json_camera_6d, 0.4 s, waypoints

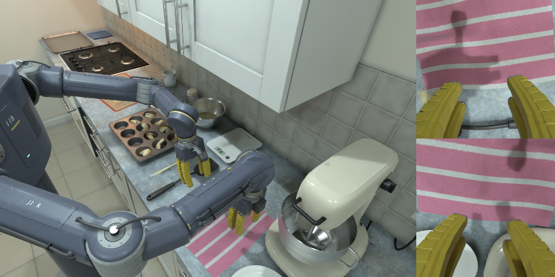R 109 258 802, -2 77 64, 74 -42 53, 48. L -41 143 939, 16 87 46, -78 39 -48, 56. Camera 1719, 1 -77 -64
{"right": {"position": [0.109, 0.258, 0.802], "rotation": [-0.674, -0.480, 0.562, 0.739, -0.419, 0.527], "gripper": 0.048}, "left": {"position": [-0.041, 0.143, 0.939], "rotation": [0.602, 0.281, -0.747, -0.783, 0.394, -0.482], "gripper": 0.056}}

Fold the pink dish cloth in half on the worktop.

{"right": {"position": [0.119, 0.262, 0.804], "rotation": [-0.666, -0.479, 0.571, 0.746, -0.420, 0.517], "gripper": 0.047}, "left": {"position": [-0.035, 0.146, 0.937], "rotation": [0.633, 0.258, -0.730, -0.756, 0.412, -0.509], "gripper": 0.055}}
